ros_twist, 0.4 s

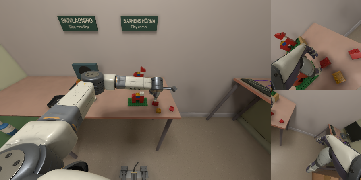R 400 -380 323, 0 0 -100, 100 0 0, 96, tips 15 -12 123, 21 106 124, 4 106 125, -13 107 122, -28 104 102. L 643 93 70, -1 0 -100, -98 -20 1, 44, tips 15 -18 124, 24 -76 125, 6 -76 125, -10 -40 66, -22 -39 60. Base. Head 23 39. Camera 128 34 552, 71 31 -63, 40 -92 0

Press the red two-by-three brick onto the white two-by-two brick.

right_twist: {linear: {x: 0.000, y: 0.000, z: 0.000}, angular: {x: 0.00, y: 0.00, z: 0.00}}
right_gripper: {position: 0.096}
right_thumb: {thumb_x: 0.000, thumb_y: 0.000, thumb_z: 0.000}
right_index: {index_x: 0.000, index_y: 0.000, index_z: 0.000}
right_middle: {middle_x: 0.000, middle_y: 0.000, middle_z: 0.000}
right_ring: {ring_x: 0.000, ring_y: 0.000, ring_z: 0.000}
right_little: {little_x: 0.000, little_y: 0.000, little_z: 0.000}
left_twist: {linear: {x: 0.000, y: -0.002, z: -0.026}, angular: {x: 0.00, y: 0.00, z: -0.02}}
left_gripper: {position: 0.044}
left_thumb: {thumb_x: 0.000, thumb_y: 0.000, thumb_z: 0.000}
left_index: {index_x: 0.000, index_y: 0.000, index_z: 0.000}
left_middle: {middle_x: 0.000, middle_y: 0.000, middle_z: 0.000}
left_ring: {ring_x: 0.000, ring_y: 0.000, ring_z: 0.000}
left_little: {little_x: 0.000, little_y: 0.000, little_z: 0.000}
cmd_vel: {linear: {x: 0.000, y: 0.000}, angular: {z: 0.000}}
head: {pan: 0.00, tilt: 0.00}
